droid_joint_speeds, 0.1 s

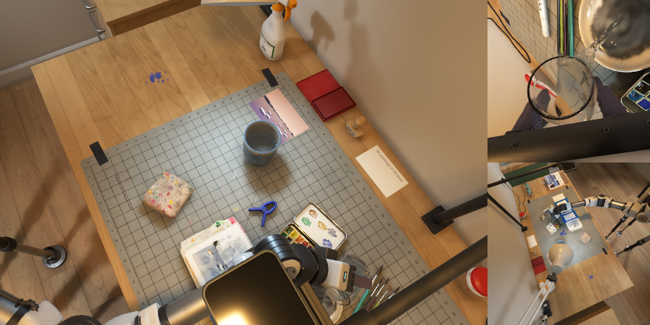R joints 65 76 -73 67 -141 59 142, 915 -448 73, 62 -46 -63, -40 51 -76, 63. Torso joints 514. Camera 665 -366 798, 24 32 -92, 87 -49 5

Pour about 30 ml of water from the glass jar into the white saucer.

[0.01, -0.03, 0.05, 0.01, -0.01, -0.01, 0.10, 0.51, 0.000]
